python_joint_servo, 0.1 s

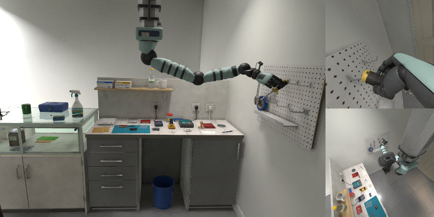R joints 100 63 49 48 -37 47, -312 -792 1392, -14 -84 -53, -99 10 10, 26, tips 14 25 124, 22 67 125, 5 66 125, -12 43 56, -28 40 51. Torso joints 492. Base. Camera -1527 -18 1514, 97 -6 -22, -5 -100 3
arm.servo_j([1.748, 1.102, 0.851, 0.838, -0.650, 0.827])
arm.gripper.move(0.026)
arm.move_thumb(0.014, 0.025, 0.124)
arm.move_index(0.022, 0.067, 0.125)
arm.move_middle(0.005, 0.066, 0.125)
arm.move_ring(-0.012, 0.043, 0.056)
arm.move_little(-0.028, 0.040, 0.051)
torso.move(0.492)
base.move(0.000, 0.000, 0.000)

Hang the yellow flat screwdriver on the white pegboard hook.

arm.servo_j([1.749, 1.093, 0.855, 0.824, -0.642, 0.852])
arm.gripper.move(0.011)
arm.move_thumb(0.017, 0.054, 0.114)
arm.move_index(0.021, 0.051, 0.120)
arm.move_middle(0.005, 0.052, 0.119)
arm.move_little(-0.028, 0.041, 0.051)
